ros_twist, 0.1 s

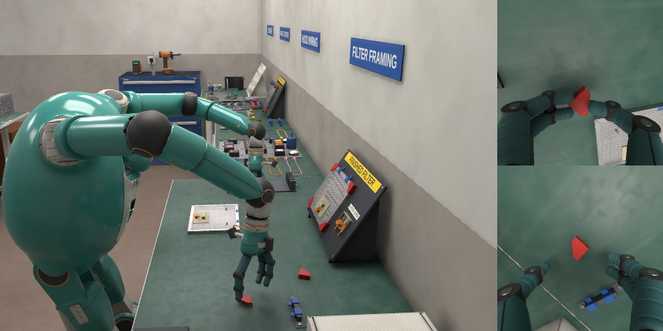R 480 -383 52, -8 -11 -99, 62 78 -13, 84, tips 0 -54 146, 12 46 146, -12 46 146. L 535 264 43, -3 -13 -99, -18 -97 14, 17, tips 0 19 129, 12 -16 131, -12 -16 131. Base. Camera 409 -1377 676, 6 95 -30, 100 -6 0

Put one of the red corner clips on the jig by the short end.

right_twist: {linear: {x: 0.000, y: 0.000, z: 0.000}, angular: {x: 0.00, y: 0.00, z: 0.00}}
right_gripper: {position: 0.065}
right_thumb: {thumb_x: 0.000, thumb_y: 0.023, thumb_z: 0.008}
right_index: {index_x: 0.000, index_y: -0.057, index_z: -0.056}
right_middle: {middle_x: 0.000, middle_y: -0.047, middle_z: -0.056}
left_twist: {linear: {x: -0.200, y: -0.042, z: 0.010}, angular: {x: 0.00, y: 0.02, z: -1.39}}
left_gripper: {position: 0.002}
left_thumb: {thumb_x: 0.000, thumb_y: -0.012, thumb_z: -0.010}
left_index: {index_x: 0.000, index_y: 0.000, index_z: 0.000}
left_middle: {middle_x: 0.000, middle_y: 0.008, middle_z: -0.009}
cmd_vel: {linear: {x: 0.000, y: 0.000}, angular: {z: 0.00}}
